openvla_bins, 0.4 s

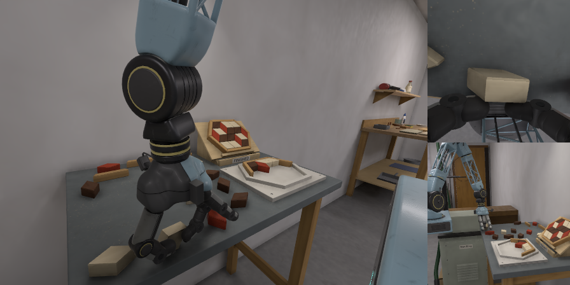R -63 186 361, 1 94 33, 70 -25 67, 15, tips 0 -22 157, 30 124 157, 0 17 159, -30 120 161. Base. Camera 295, 7 -97 -24

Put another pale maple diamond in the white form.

120 114 136 128 128 128 26 128 129 128 128 128 128 128 128 128 128 128 129 128 128 128
